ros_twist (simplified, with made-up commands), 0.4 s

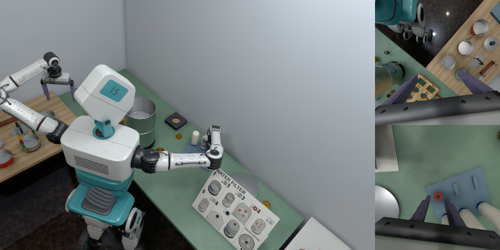R 466 -492 67, 0 -2 -100, 65 76 -2, 47. L 301 386 406, 0 0 -100, -32 95 0, 128. Base. Camera -756 -521 1586, 69 11 -72, 28 -95 11

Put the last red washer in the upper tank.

right_twist: {linear: {x: 0.004, y: 0.001, z: -0.003}, angular: {x: 0.05, y: -0.01, z: 0.49}}
right_gripper: {position: 0.047}
left_twist: {linear: {x: 0.000, y: 0.000, z: 0.000}, angular: {x: 0.00, y: 0.00, z: 0.00}}
left_gripper: {position: 0.128}
cmd_vel: {linear: {x: 0.000, y: 0.000}, angular: {z: 0.000}}
